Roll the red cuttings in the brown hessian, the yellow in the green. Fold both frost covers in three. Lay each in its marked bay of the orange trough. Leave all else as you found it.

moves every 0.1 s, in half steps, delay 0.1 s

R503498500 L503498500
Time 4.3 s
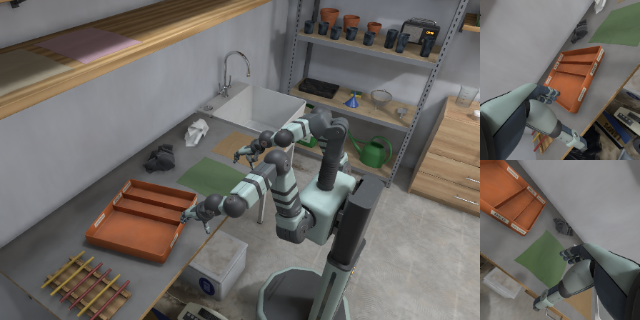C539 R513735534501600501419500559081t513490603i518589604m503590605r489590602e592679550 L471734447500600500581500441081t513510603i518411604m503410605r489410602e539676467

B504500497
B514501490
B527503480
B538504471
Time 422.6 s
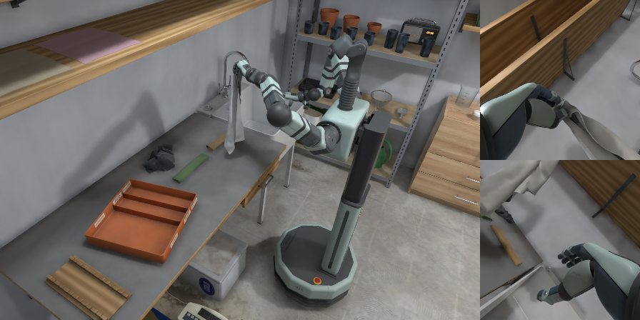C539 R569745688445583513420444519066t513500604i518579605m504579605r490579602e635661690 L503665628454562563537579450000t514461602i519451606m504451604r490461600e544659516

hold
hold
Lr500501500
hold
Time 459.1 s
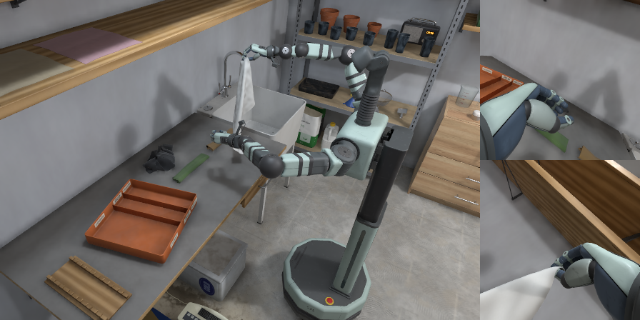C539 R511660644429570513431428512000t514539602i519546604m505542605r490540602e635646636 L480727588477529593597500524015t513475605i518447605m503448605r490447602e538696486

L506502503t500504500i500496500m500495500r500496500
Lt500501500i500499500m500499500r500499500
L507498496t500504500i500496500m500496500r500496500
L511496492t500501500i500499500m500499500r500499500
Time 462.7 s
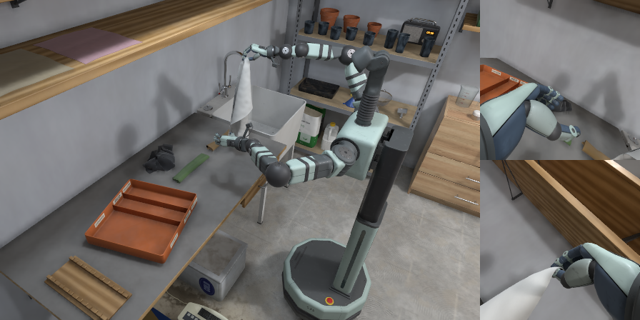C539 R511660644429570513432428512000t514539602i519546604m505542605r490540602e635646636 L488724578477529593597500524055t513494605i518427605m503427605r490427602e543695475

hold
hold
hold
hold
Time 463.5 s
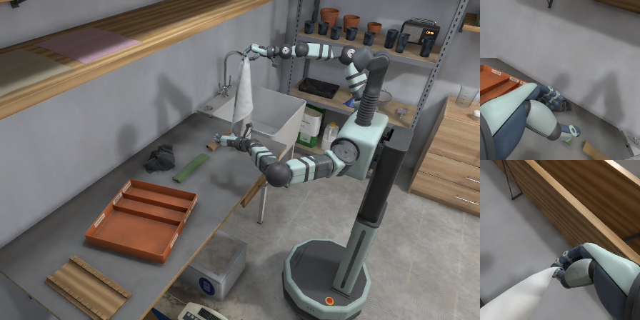C539 R511660644429570513432428512000t514539602i519546604m505542605r490540602e635646636 L488724578477529593597500524055t513494605i518427605m503427605r490427602e543695475

hold
hold
hold
hold
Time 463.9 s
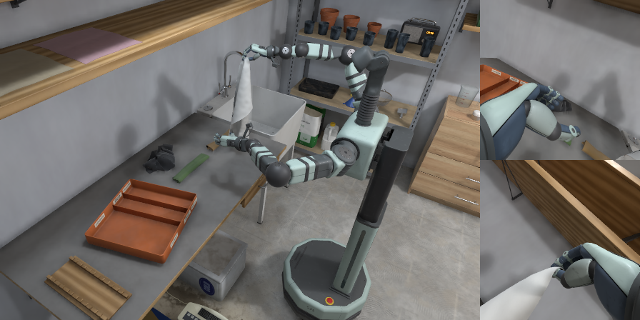C539 R511660644429570513432428512000t514539602i519546604m505542605r490540602e635646636 L488724578477529593597500524055t513494605i518427605m503427605r490427602e543695475

hold
hold
hold
hold
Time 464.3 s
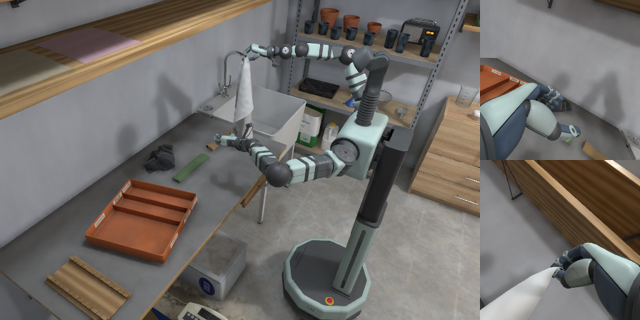C539 R511660644429570513432428512000t514539602i519546604m505542605r490540602e635646636 L488724578477529593597500524055t513494605i518427605m503427605r490427602e543695475

hold
hold
hold
hold
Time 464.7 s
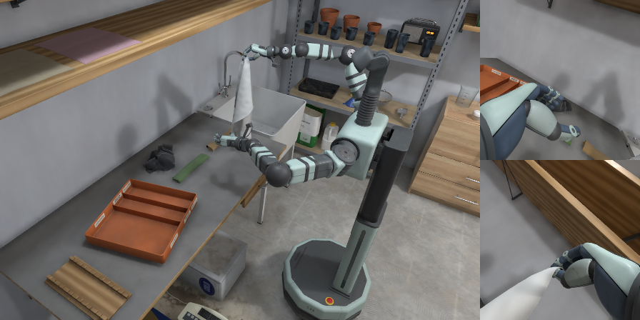C539 R511660644429570513432428512000t514539602i519546604m505542605r490540602e635646636 L488724578477529593597500524055t513494605i518427605m503427605r490427602e543695475

hold
hold
hold
hold
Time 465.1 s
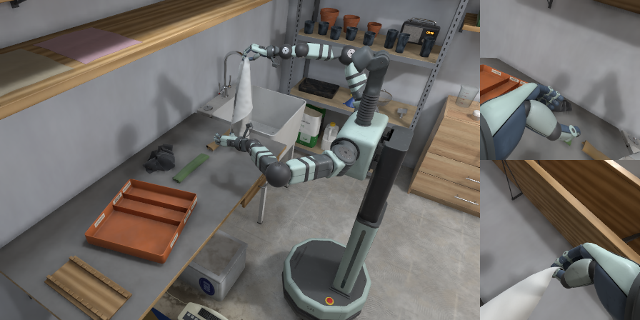C539 R511660644429570513432428512000t514539602i519546604m505542605r490540602e635646636 L488724578477529593597500524055t513494605i518427605m503427605r490427602e543695475

hold
hold
hold
hold
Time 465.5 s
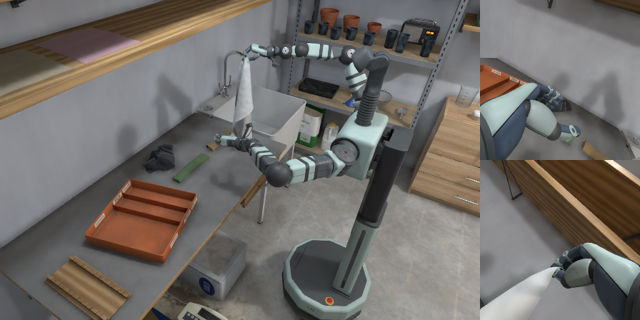C539 R511660644429570513432428512000t514539602i519546604m505542605r490540602e635646636 L488724578477529593597500524055t513494605i518427605m503427605r490427602e543695475

hold
hold
hold
hold
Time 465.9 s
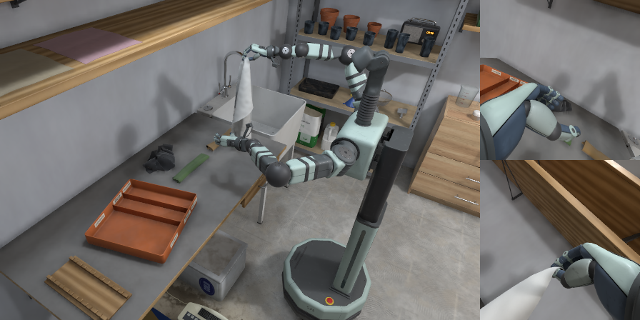C539 R511660644429570513432428512000t514539602i519546604m505542605r490540602e635646636 L488724578477529593597500524055t513494605i518427605m503427605r490427602e543695475

hold
hold
hold
hold
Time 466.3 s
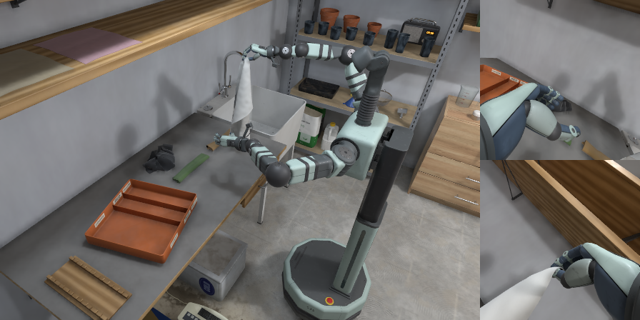C539 R511660644429570513432428512000t514539602i519546604m505542605r490540602e635646636 L488724578477529593597500524055t513494605i518427605m503427605r490427602e543695475

hold
hold
hold
hold
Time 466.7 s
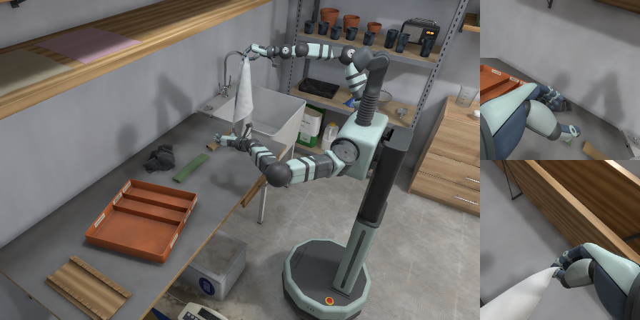C539 R511660644429570513432428512000t514539602i519546604m505542605r490540602e635646636 L488724578477529593597500524055t513494605i518427605m503427605r490427602e543695475

hold
hold
hold
hold
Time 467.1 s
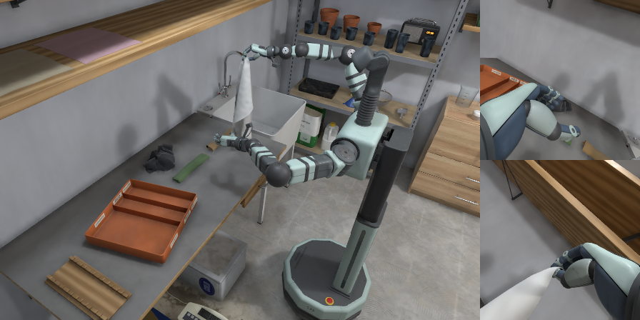C539 R511660644429570513432428512000t514539602i519546604m505542605r490540602e635646636 L488724578477529593597500524055t513494605i518427605m503427605r490427602e543695475

hold
hold
hold
hold
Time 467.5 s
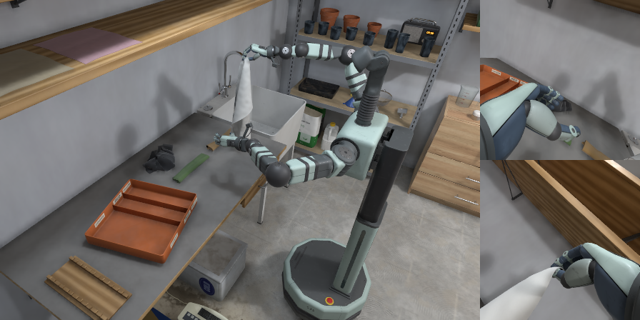C539 R511660644429570513432428512000t514539602i519546604m505542605r490540602e635646636 L488724578477529593597500524055t513494605i518427605m503427605r490427602e543695475

hold
hold
hold
hold
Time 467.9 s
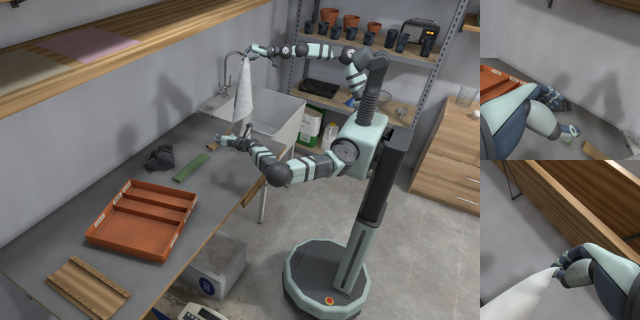C539 R511660644429570513432428512000t514539602i519546604m505542605r490540602e635646636 L488724578477529593597500524055t513494605i518427605m503427605r490427602e543695475

hold
hold
hold
hold
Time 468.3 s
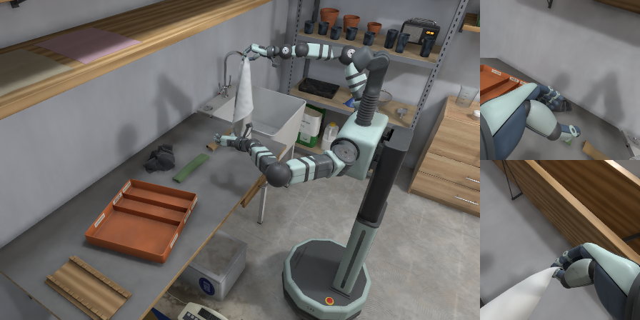C539 R511660644429570513432428512000t514539602i519546604m505542605r490540602e635646636 L488724578477529593597500524055t513494605i518427605m503427605r490427602e543695475

hold
hold
hold
hold
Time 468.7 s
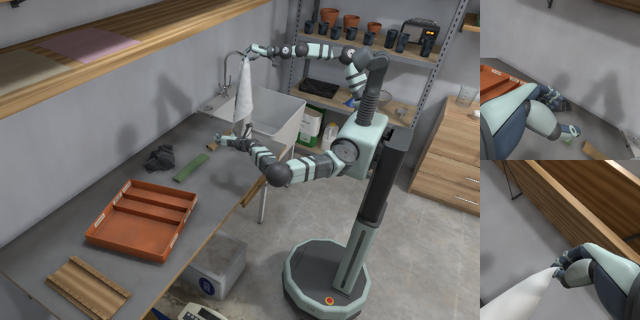C539 R511660644429570513432428512000t514539602i519546604m505542605r490540602e635646636 L488724578477529593597500524055t513494605i518427605m503427605r490427602e543695475

hold
hold
hold
hold
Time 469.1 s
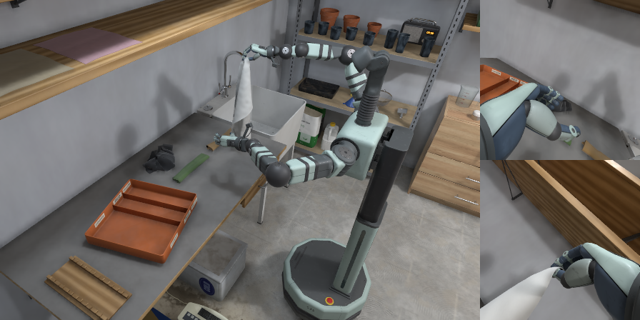C539 R511660644429570513432428512000t514539602i519546604m505542605r490540602e635646636 L488724578477529593597500524055t513494605i518427605m503427605r490427602e543695475

hold
hold
hold
hold
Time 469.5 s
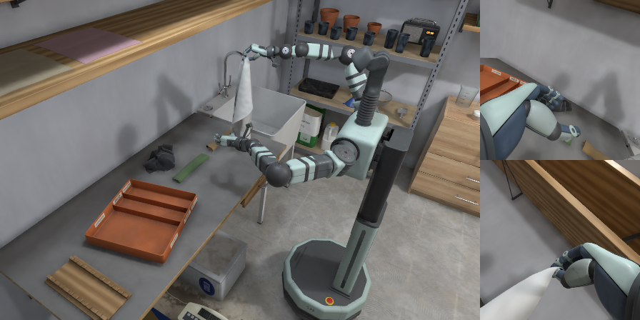C539 R511660644429570513432428512000t514539602i519546604m505542605r490540602e635646636 L488724578477529593597500524055t513494605i518427605m503427605r490427602e543695475

hold
hold
hold
L504508510500504500500
L505518520503508500500
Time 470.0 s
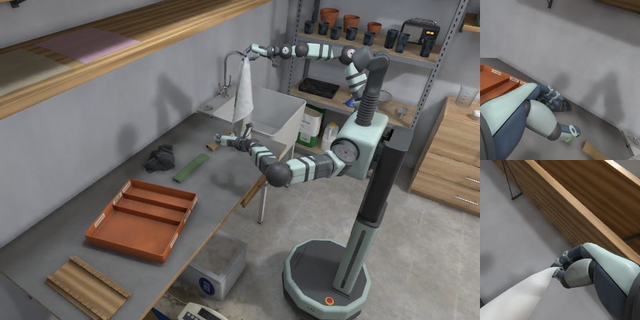C539 R511660644429570513432428512000t514539602i519546604m505542605r490540602e635646636 L488724578477529593597500524055t513494605i518427605m503427605r490427602e543695475

L507528530506510500500
L508536537506512500500t500499500i500501500m500501500r500501500
L509540544506514500500
L509540547506516500500
